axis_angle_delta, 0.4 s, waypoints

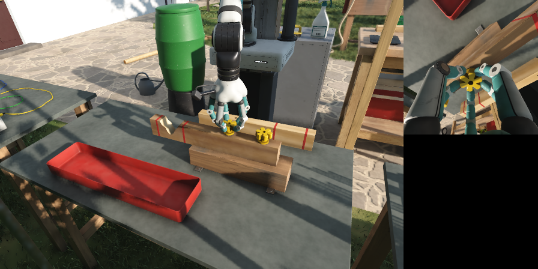R 570 153 178, 0 0 -100, -100 7 0, 44, tips 0 -28 146, 25 -7 146, 18 23 146, -19 27 147, -30 -10 147. Base. Camera 1178 403 584, -72 -41 -56, -46 89 -6

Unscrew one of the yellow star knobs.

position: 0.1 0.0 0.0; rotation: -0.01 -0.01 -1.00 34.8; gripper: 5.8; thumb: 0.0 -0.6 0.0; index: 1.1 -0.4 0.0; middle: 0.5 0.8 0.0; ring: -0.4 0.5 0.0; little: -0.6 -0.2 0.0
base: 0.0 0.0 0.0
